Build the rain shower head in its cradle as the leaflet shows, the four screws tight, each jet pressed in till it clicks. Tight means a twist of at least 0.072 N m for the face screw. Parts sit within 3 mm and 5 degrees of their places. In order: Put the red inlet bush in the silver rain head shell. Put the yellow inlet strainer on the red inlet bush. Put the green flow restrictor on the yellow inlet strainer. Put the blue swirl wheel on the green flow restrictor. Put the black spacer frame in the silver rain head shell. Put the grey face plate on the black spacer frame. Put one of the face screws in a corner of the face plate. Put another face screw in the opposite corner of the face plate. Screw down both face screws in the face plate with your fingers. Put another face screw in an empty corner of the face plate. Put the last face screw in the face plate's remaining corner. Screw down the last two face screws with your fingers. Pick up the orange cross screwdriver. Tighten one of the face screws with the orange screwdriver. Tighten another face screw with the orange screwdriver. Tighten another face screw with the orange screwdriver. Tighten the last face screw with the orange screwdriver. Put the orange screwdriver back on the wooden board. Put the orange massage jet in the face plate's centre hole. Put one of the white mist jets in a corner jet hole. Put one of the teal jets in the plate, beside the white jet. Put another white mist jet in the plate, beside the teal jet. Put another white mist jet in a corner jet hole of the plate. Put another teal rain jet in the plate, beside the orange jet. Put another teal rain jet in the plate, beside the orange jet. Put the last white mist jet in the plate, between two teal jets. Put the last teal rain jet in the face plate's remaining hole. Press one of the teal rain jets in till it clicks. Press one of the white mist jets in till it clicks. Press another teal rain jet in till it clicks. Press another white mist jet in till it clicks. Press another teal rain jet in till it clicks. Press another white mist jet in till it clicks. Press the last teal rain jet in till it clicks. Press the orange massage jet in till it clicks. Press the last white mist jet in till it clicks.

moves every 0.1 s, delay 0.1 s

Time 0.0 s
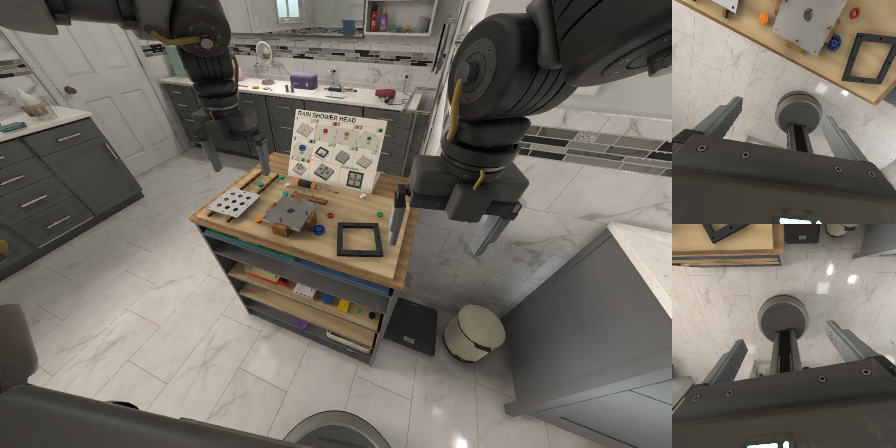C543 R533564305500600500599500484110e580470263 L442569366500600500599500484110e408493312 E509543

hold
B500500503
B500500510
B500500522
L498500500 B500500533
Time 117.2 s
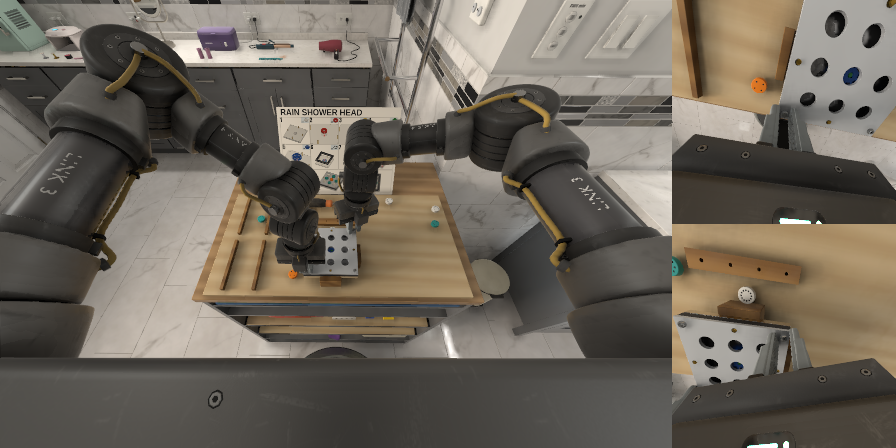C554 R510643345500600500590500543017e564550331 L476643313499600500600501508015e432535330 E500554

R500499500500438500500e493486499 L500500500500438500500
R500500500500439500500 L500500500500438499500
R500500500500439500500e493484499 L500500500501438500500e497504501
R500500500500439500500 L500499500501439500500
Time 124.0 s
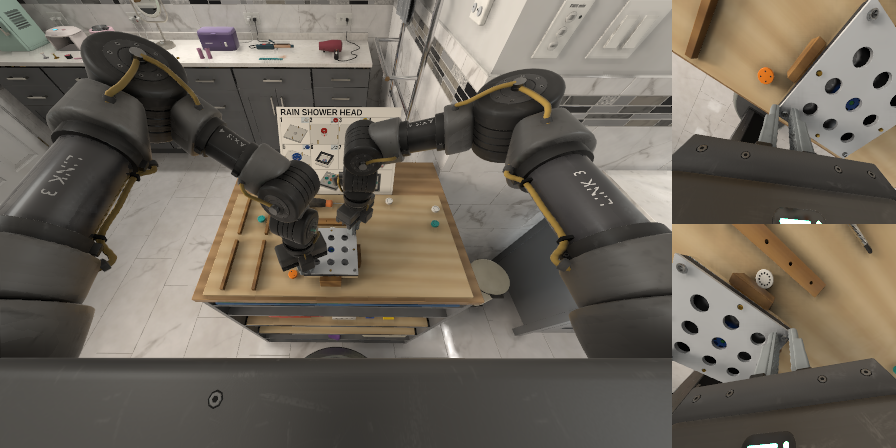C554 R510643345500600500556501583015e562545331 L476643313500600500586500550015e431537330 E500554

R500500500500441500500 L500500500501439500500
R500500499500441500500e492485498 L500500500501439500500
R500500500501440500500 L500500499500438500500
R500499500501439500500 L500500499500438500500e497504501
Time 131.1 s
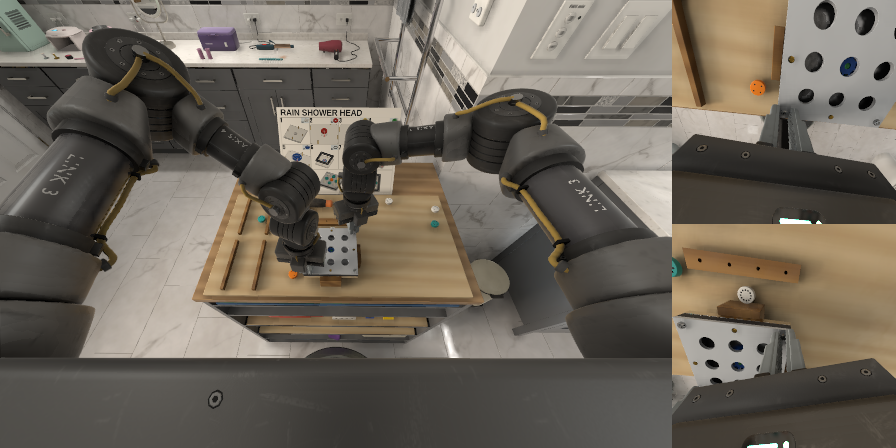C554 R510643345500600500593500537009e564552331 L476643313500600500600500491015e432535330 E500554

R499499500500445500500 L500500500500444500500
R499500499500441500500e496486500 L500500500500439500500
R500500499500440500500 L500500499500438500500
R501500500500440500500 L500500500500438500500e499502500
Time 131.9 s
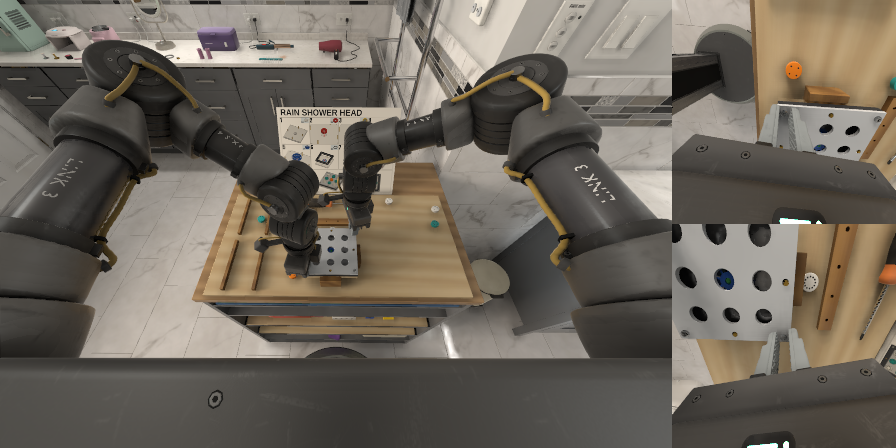C554 R509643345500600500465500594015e559541331 L476643313500600500505500600015e429539331 E500554

R500500500501441500500 L500500500500439500500
R500500501501440500500 L500500500500438500500
R501500501500440500500e495493499 L500500500500438500500e498503500
R501500500500441500500 L500500500500439500500
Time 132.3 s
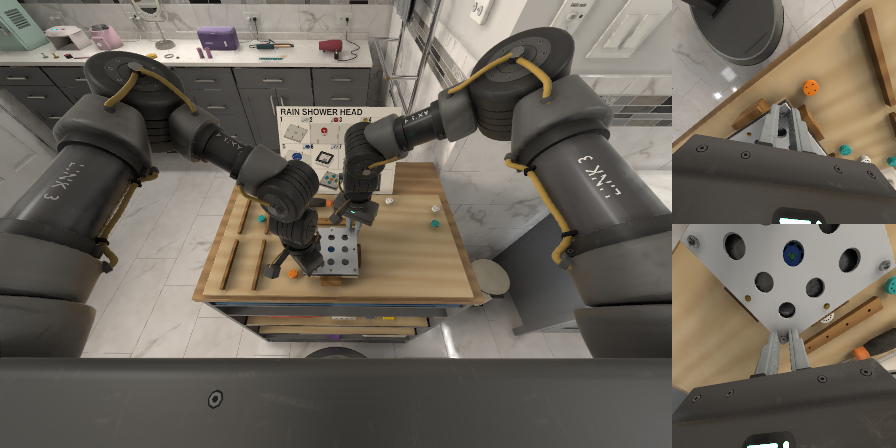C554 R510642345500600500406500535015e557535330 L476642313501600500427501568015e427541331 E500554

R500500499500441500500e500499500 L500500500500439500500
R499500499500440500500e500500500 L500500500500438500500
R499500500500440500500e500500500 L500500500500438500500
R500500500500440500500e500500500 L500500500500439500500
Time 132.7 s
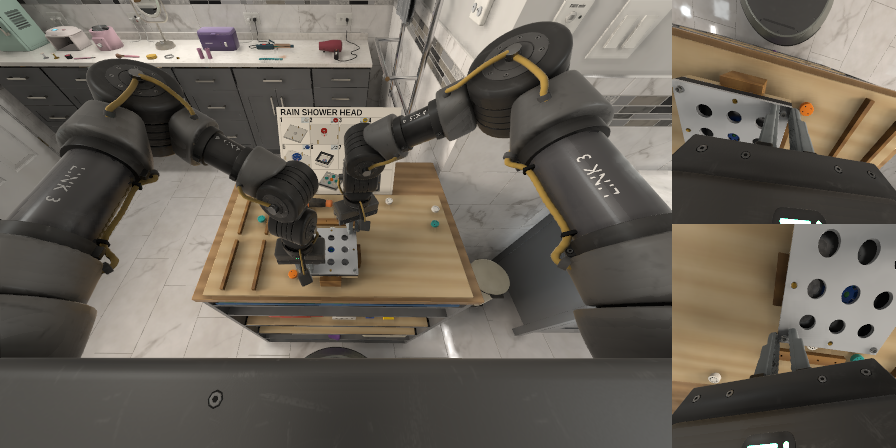C554 R510643345500600500412500453015e556534330 L476643313501600500401501487015e426543331 E500554

R500500500500440500500e501500500 L500500500500438500500
R500500500500440501500e503503501 L500500500500438500500
R500500500500441501500 L500500500500438500500
R500500500500440500500e500500500 L500500500500438500500
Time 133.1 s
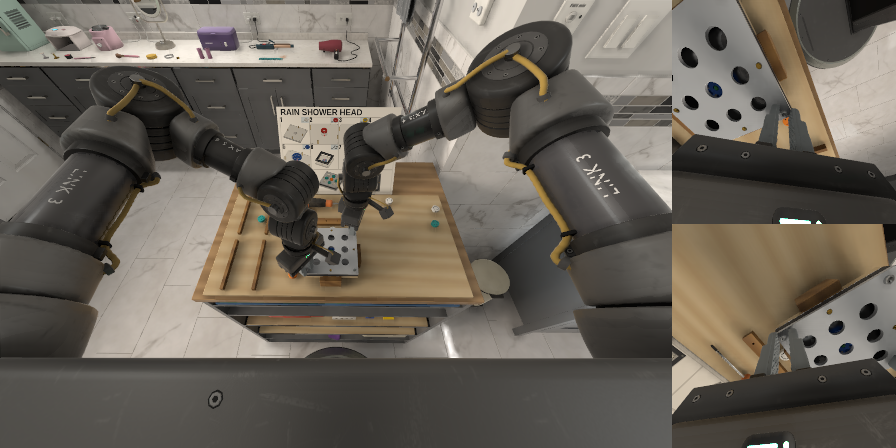C554 R510643345500600500476500403015e556534330 L476643313500600501446501416015e426546331 E500554

R500500500501440500500e501502500 L500500499500438500500
R500500500500440500500e501501500 L500500499500439500500
R500500500500441500500 L500500500500439500500
R500500500500440500500 L500500500500438500500e499504500
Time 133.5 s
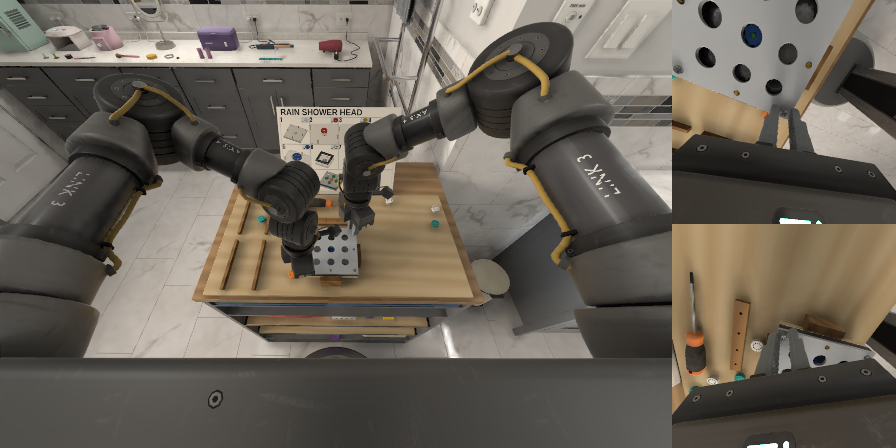C554 R510643345500600500557500418015e556534330 L476643313500600501529501404015e425548331 E500554

R500500499500453500500 L500500500500451500500
R500500500500476500500 L500500500500475500500
R500500500500493500500
hold
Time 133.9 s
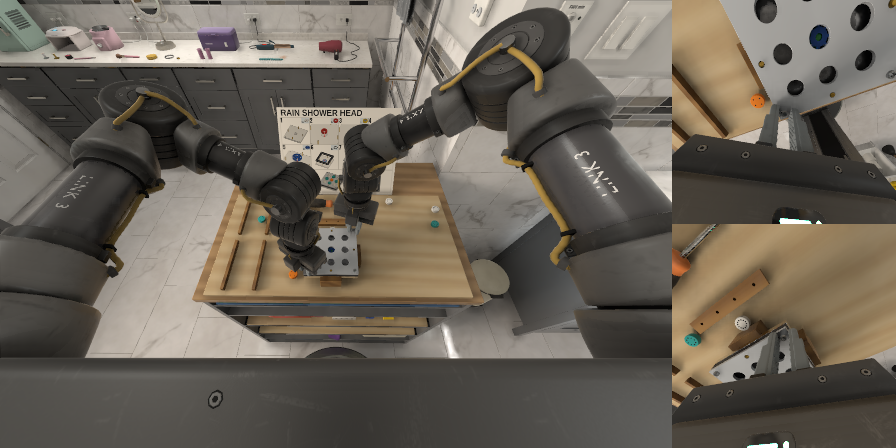C554 R510643345500600500595500468015e553531329 L476643313499600501582501442015e425550331 E500554

R500500500500500500500
R500500500500501500492 L500499500500501500492
R500500500500509500500 L500499500500509500500
R500500500500520500500 L500500500500520500500
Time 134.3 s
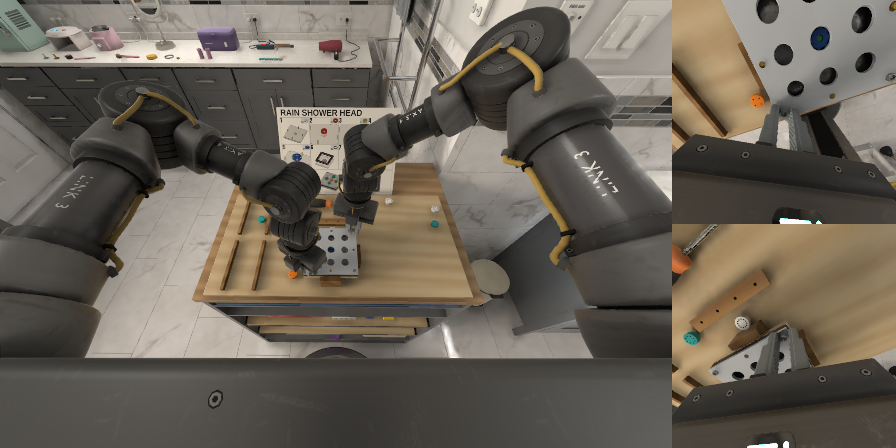C554 R510643345500600500595500468015e553531329 L476643313499600500582501442015e425549331 E500554

R500500500500537500500 L500500500500537500500
R500500499500550500500 L500500500500552500500e501494500
R500500500500558500500 L500500500500560500497
R500500500500560500497 L500500500500562500500
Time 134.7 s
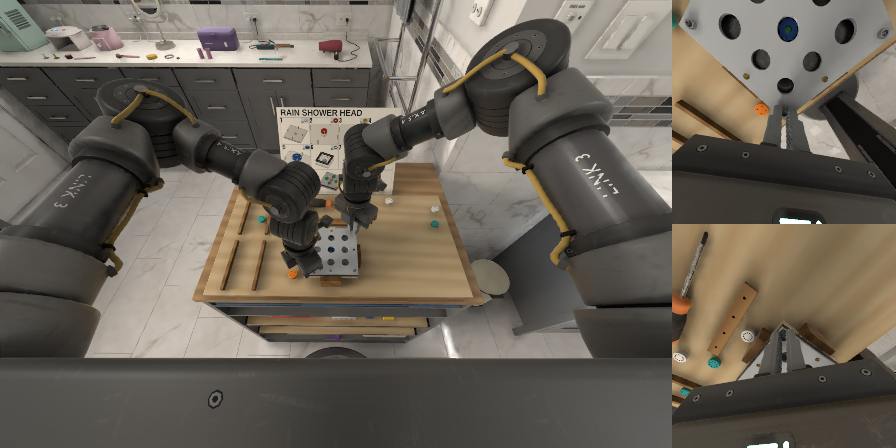C554 R510643345500600500570500429008e555534330 L476643313500600501546501411008e425548331 E500554

R500500500500559500500 L500501500500561500500e501495500
R500500500500560500500 L500501500500562500500
R500500500500560500500 L500501500500561500500
R500500500500560500500 L500501500500562500500
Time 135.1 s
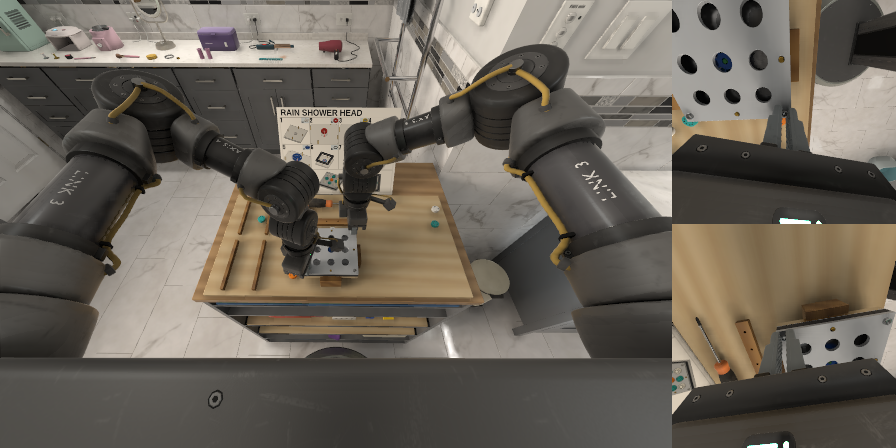C554 R510643345500600500493500400008e559540331 L476643313500600501461501408008e426546331 E500554

R500500500500559500500 L500501500500562500500e502493500
R500500500500559500500e506511501 L500501500500561500500
R500500500500560500500 L500501500500562500500
R500500500500560500500 L500501500500562500500
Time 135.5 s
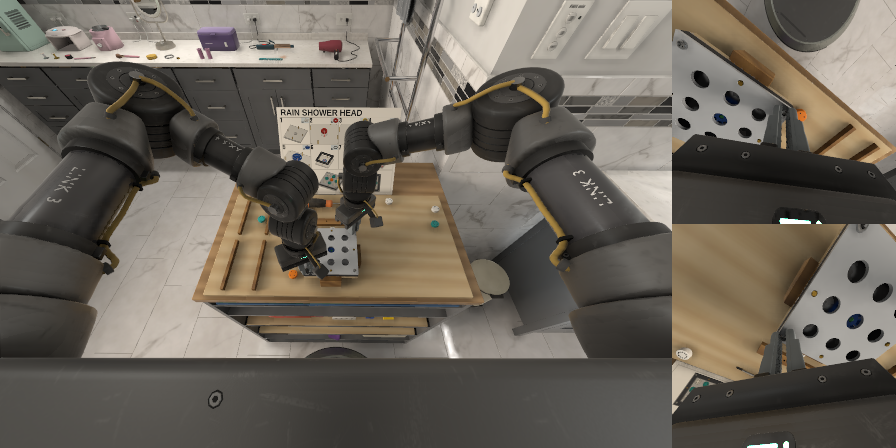C554 R510643345500600500421500439008e562546331 L476643313501600500405501470008e426544331 E500554

R500500500500559500500e502505500 L500501500500561500500
R500500500500559500500e501500501 L500501500500561500500
R500500500500560500500e499497500 L500501500500562500500
R500500500500559500500e501501501 L500501500500562500500
